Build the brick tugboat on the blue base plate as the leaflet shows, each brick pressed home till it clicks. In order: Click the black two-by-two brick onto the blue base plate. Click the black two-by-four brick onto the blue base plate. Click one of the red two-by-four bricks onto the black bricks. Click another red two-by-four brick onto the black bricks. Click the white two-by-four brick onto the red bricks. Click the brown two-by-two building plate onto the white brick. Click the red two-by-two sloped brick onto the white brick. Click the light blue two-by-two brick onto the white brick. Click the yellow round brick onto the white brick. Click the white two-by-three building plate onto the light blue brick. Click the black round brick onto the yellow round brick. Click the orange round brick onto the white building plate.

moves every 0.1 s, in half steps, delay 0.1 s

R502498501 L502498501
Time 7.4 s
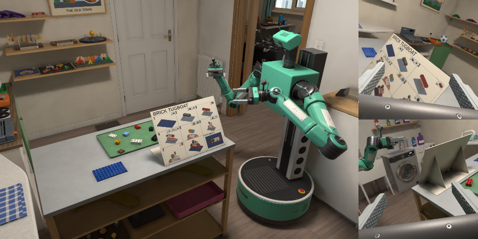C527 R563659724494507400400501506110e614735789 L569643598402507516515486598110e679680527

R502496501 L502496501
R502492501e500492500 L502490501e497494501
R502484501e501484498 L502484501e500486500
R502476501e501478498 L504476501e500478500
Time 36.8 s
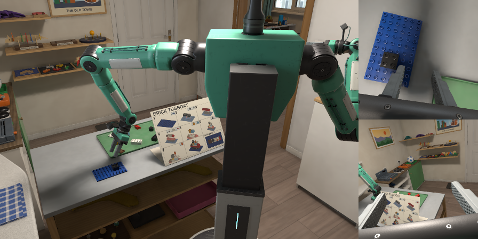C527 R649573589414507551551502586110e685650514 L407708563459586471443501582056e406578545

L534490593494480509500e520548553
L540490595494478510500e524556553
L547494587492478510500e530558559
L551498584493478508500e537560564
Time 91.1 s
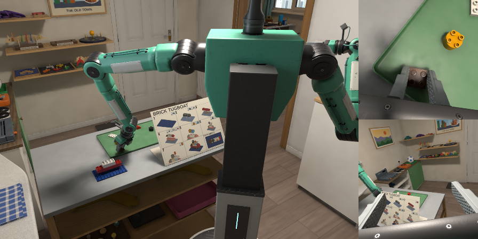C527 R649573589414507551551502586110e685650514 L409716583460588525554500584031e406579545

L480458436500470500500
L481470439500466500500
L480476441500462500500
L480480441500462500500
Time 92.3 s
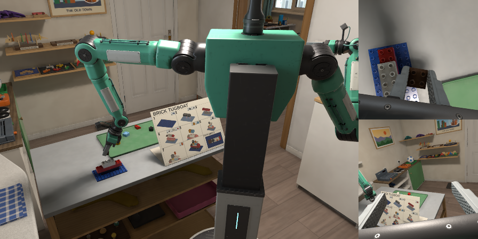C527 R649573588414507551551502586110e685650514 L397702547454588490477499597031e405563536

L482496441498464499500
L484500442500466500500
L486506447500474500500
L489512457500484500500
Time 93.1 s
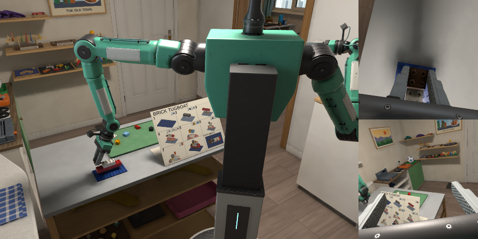C527 R649573589414507551551502586110e685650514 L391703530460588476448500586031e405562536

L501498498
hold
L501504498
L500510500
L502518501498500499500
L503522499
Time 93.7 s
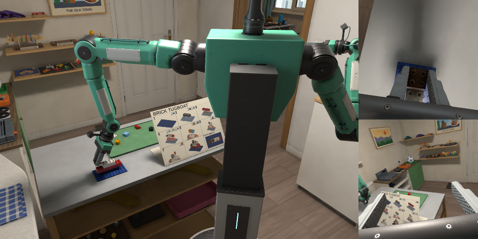C527 R649573588414507551551502586110e685650514 L391705530460588475448500586031e405565537

L504520500
L507514503
L506508502
L503506499
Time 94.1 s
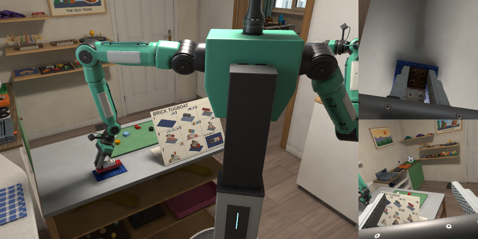C527 R649573589414507551551502586110e685650514 L392709531460588475448501586031e405568539

L501504498
L503504499
hold
hold
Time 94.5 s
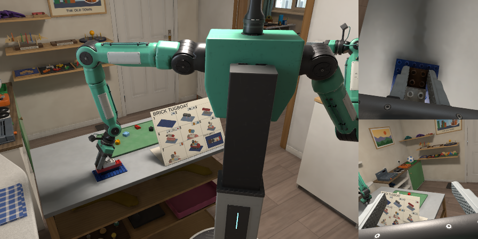C527 R649573588414507551551502586110e685650514 L392710531460588475448501586031e405570539

hold
L501506498
L501514498503500499500
L501520498503500497500
L501522498
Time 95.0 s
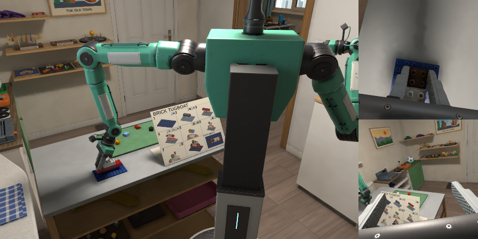C527 R650574588414507551551502586110e685650514 L392711531460588476448500586031e405571540

hold
hold
hold
L501510498501500498500
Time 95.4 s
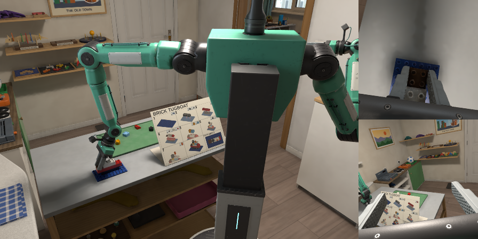C527 R650574588414507551551502586110e685650514 L392711531460588476448500586031e405571540

L501502498498500499514
L501500498
L501498498500500500500
hold
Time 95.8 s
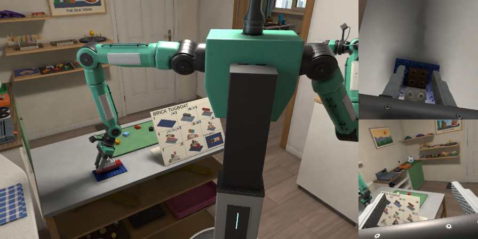C527 R649573589414507551551501586110e685650514 L392712531460588475448501586045e405571540

hold
L501498496
hold
hold
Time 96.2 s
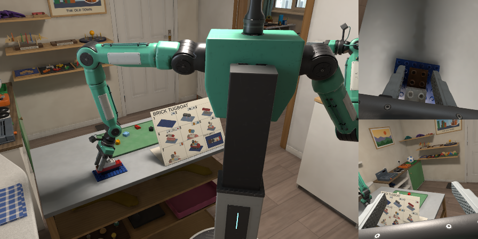C527 R649573588414507551551501586110e685650514 L392711531460588475448501586045e405570540

hold
L501474498
L503454503
L511454532
L521468566
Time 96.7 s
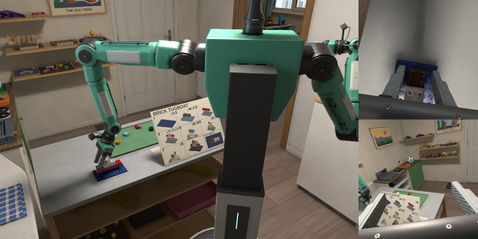C527 R649573588414507551551502586110e685650514 L393705532460588475448501586045e405564537

L527482590500498500500
L526490596500496500500
L528496599
L528498597500498500500
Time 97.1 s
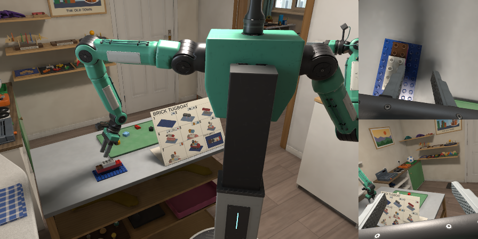C527 R649574589414507551551502586110e685650514 L398702552460588474447500585045e405567539

L528500597500496500500
L528502597
L530502598500496500500
L529504600
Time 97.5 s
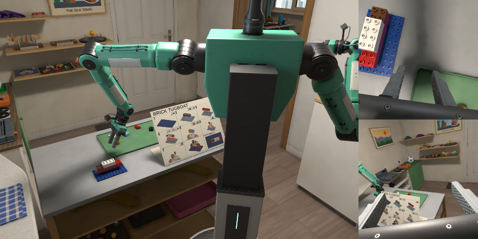C527 R649573588414507551551501586110e685650514 L404703574461588473445501583045e406576545

L528504599502496501500e517550545
L528506597e521546551
L528506599502498501500
L528508597500496500500
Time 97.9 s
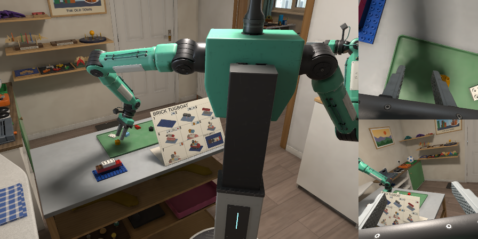C527 R649573589414507551551502586110e685650513 L410704596461588473443500582045e410587555

L528508597
L530508598502496501500
L528508597
L528510597502498501500
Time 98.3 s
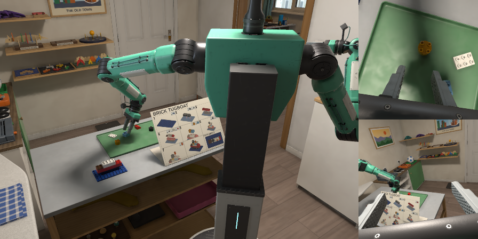C527 R649573589414507551551502586110e685650513 L417707618462588471440500580045e419598568

L528512597502498501500
L528514597502496501500
L527516595e577540578
L527518590500498500500
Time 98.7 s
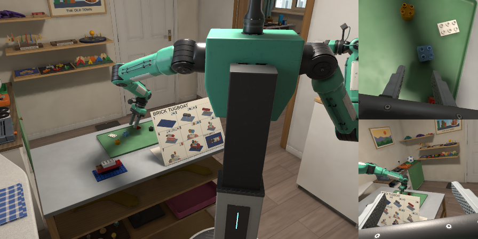C527 R649574589414507551551502586110e685650513 L423710639463588471438500578045e433608583

L521518573
L515516549
L506508524
hold
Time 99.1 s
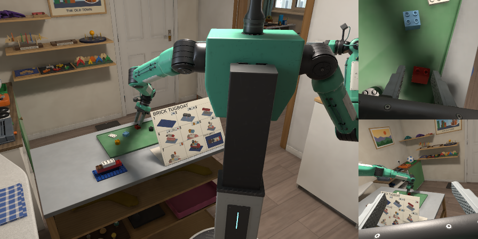C527 R650574589414507551551502586110e685650513 L427714654463588470437501578045e447613592

L499498497
hold
L499500497
L494512493
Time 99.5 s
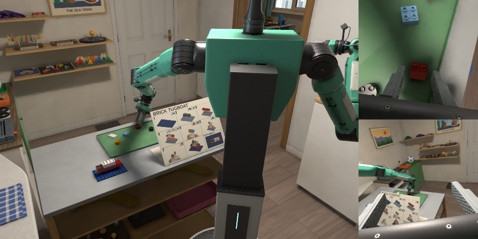C527 R649573588414507551551501586110e685650513 L427714654463588470438500578045e447614592

L490526492
L494532493
L498528495503500499500
L500516496
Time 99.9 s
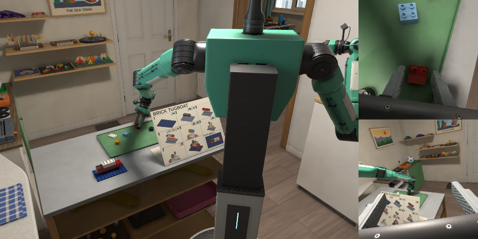C527 R649574588414507551551502586110e685650513 L425720653463588470438500578045e451618593

hold
hold
L501496498500500500460
L500496500500500500460
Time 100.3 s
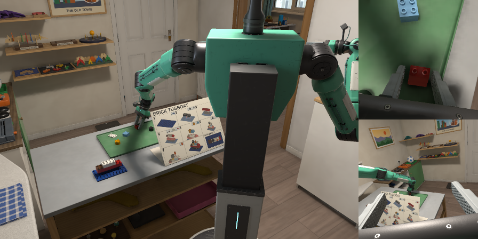C527 R649573588414507551551501586110e685650513 L425722653463588471438500578041e451618593

L501496498500500500469
hold
hold
hold
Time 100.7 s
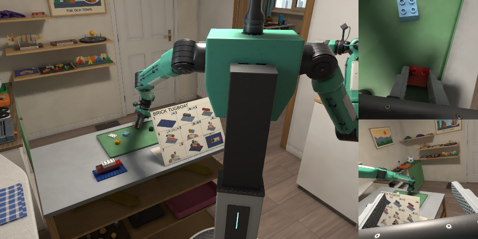C527 R649574588414507551551502586110e685650513 L425721653463588471438500578031e451618593

hold
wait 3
L501472498
L494450493
L467450474
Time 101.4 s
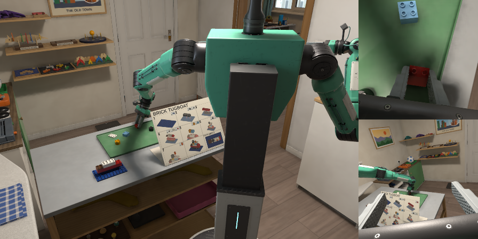C527 R650574589414507551551502586110e685650513 L425716653463588471438500578031e446615591

L440464451
L432472428500502500500
L441474414e422454437
L451476406500502500500e427450435
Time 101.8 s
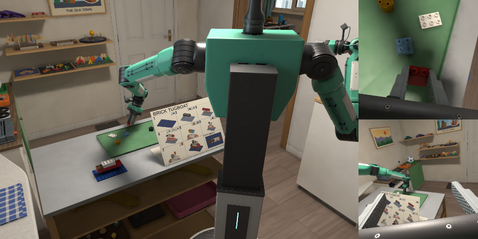C527 R649573588414507551551501586110e685650513 L412710639463588472439499579031e429606579

L462476401498504499500e435450431
L470480396498504499500e443450432
L475480395500504500500
L479482395500504500500
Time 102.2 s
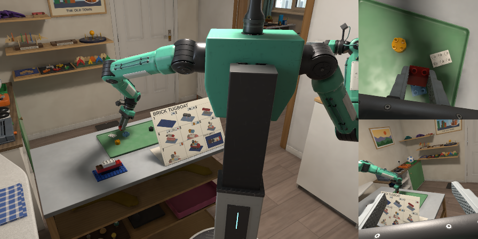C527 R649573588414507551551502586110e684650513 L404706617462588473441499581031e416594564

L484484393
L489486392498504499500
L493486392500504500500
L497486393500504500500
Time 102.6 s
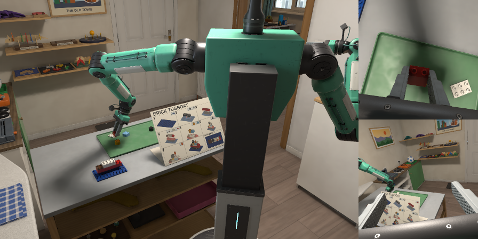C527 R649573588414507551551502586110e684650513 L401703594461588474444499583031e408582551

L500488390500504500500
L506492393500504500500
L510492392500504500500
L518494393
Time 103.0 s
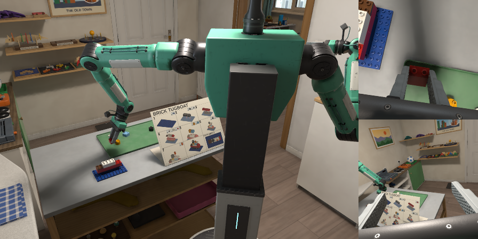C527 R649573588414507551551502586110e684650513 L402701571460588476447499585031e405571542

L527498394498502499500
L537504401498504499500
L546506411
L548508433
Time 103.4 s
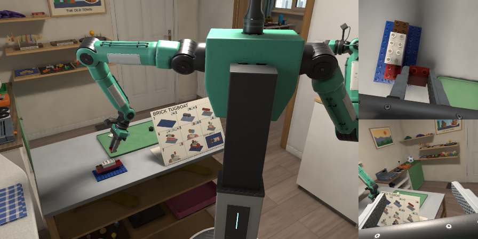C527 R649573588414507551551502586110e684650513 L409701550460588476448500586031e405567539

L542510459500500500500
L525506480
hold
hold
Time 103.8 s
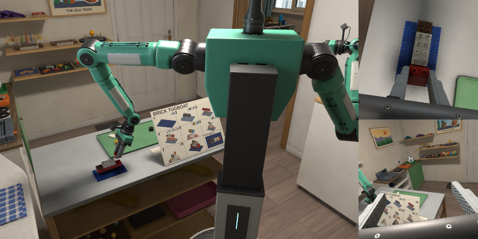C527 R649574589414507551551502586110e684650514 L415703544460588476448500586031e405569540

hold
L501498498
L501500498
L501504498
L500510500
L500518500
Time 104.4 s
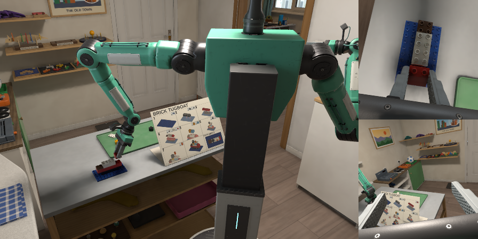C527 R649574588414507551551502586110e684650513 L415704544460588476448500586031e405570540

L499524497
L496522494
L496514494
L497508497
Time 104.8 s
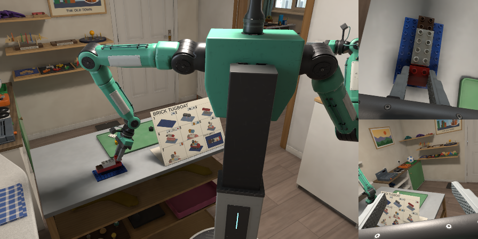C527 R649574589414507551551502586110e684650513 L414708544460588476448500586031e405574542

L499506497
L501504498
L501504498
hold
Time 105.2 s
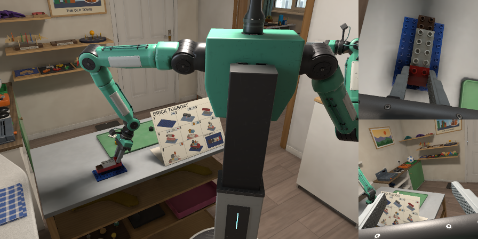C527 R649574588414507551551502586110e684650513 L414710544460588476449500586031e405575542

hold
L501510498
L501516498501500498500
L501520498
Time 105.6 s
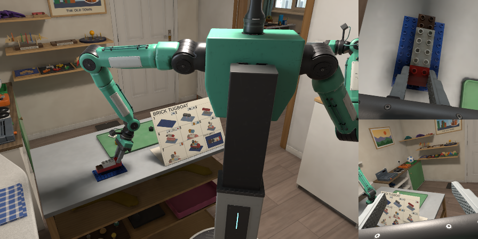C527 R650574588414507551551502586110e684650513 L414711544460588476449500586031e406576543

L501522498501500496500
L501524498
hold
hold
L501512498501500498500
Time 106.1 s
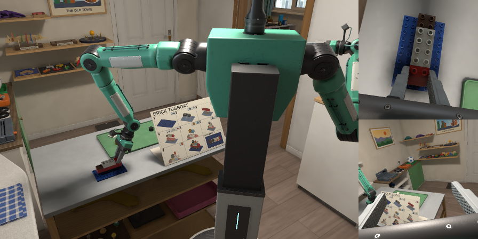C527 R650574588414507551551502586110e684650513 L414711544460588476449500586031e406576543

L501502498500500500514
L501498498
hold
hold
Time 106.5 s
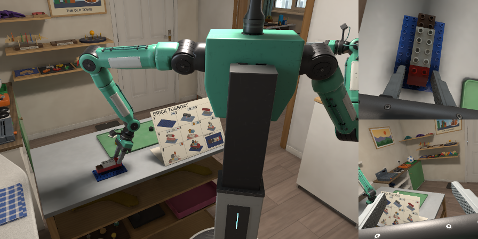C527 R649574589414507551551502586110e685650514 L414711544460588476449500586045e406576542

hold
hold
hold
hold
hold
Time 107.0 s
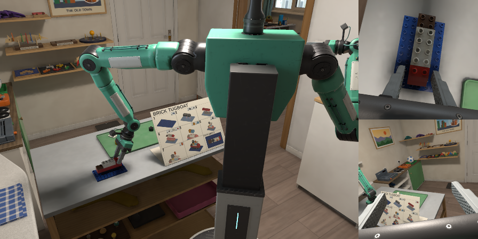C527 R649573588414507551551501586110e685650514 L414711544460588476449500586045e406575542

L501474498
L496452500
L467454519499504502500
L436470543499512504500
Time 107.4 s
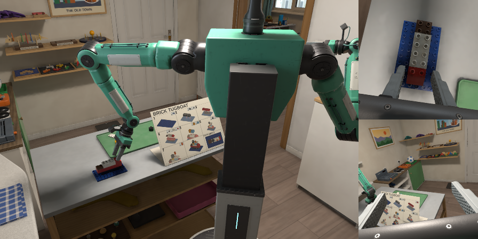C527 R649573588414507551551502586110e684650514 L411704546459588476450500586045e405569540

L429484566496522505500
L439492583495530507511
L455496588496534509500
L466498586498536510500
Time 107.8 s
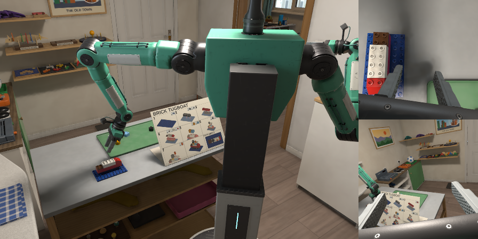C527 R649573589414507551551502586110e684650514 L396702565449585484471501596056e405569541

L477500586500538511500
L484502584500538511500
L489504584500536511500
L493506583500536511500
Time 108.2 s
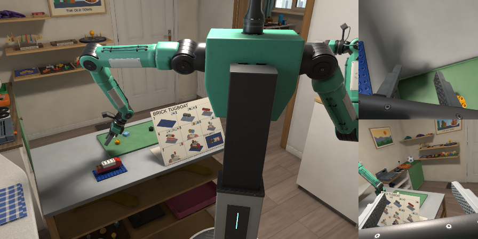C527 R649573588414507551551501586110e684650513 L393703582442581497495501600056e406576544

L499506584502538512500
L504506583504538512500e509534525
L510508584504536512500e512534530
L515510588505536510500
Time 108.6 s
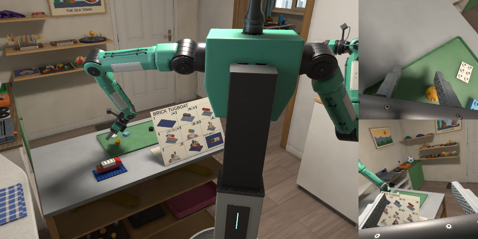C527 R649573588414507551551502586110e685650514 L394705601437576515523500597056e408583549

L523514589503536510500
L531516590505536510500
L547520587505532509500
L558522581504528506500
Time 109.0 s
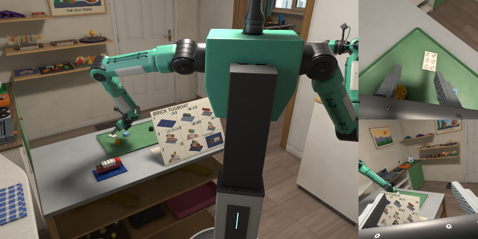C527 R649573589414507551551501586110e685650514 L401709620438571534548500588056e412592556

L559518558503518503500
L550512532
L530506512
hold
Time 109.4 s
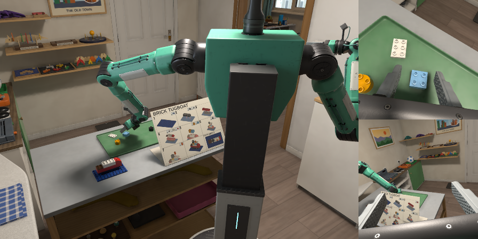C527 R649574589414507551551502586110e685650514 L411713629440570539555500584056e416599561

L501498496
hold
L500500500
L495514502
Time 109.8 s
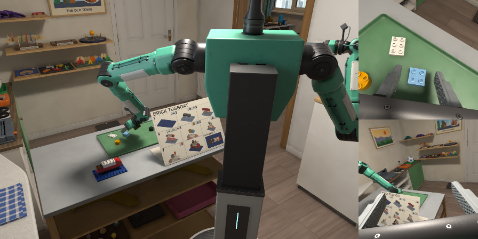C527 R649573588414507551551502586110e685650514 L411713629440570539555500584056e416599561

L491526505
L491532505
L497528503
L499516497
